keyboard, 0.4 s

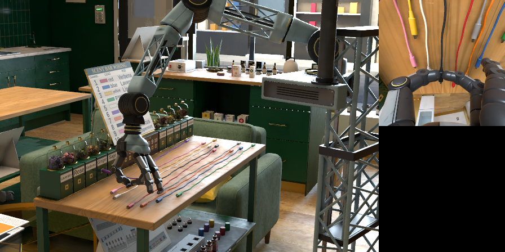R -192 644 1914, -2 98 -21, 90 -7 -42, 3, tips 0 -16 158, 30 98 175, 0 11 160, -30 94 176. Base. Camera 1569, 0 22 98, 100 -2 0

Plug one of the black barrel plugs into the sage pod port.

> a1 r17 w2 e3 l1 x3 index 0 -2 1
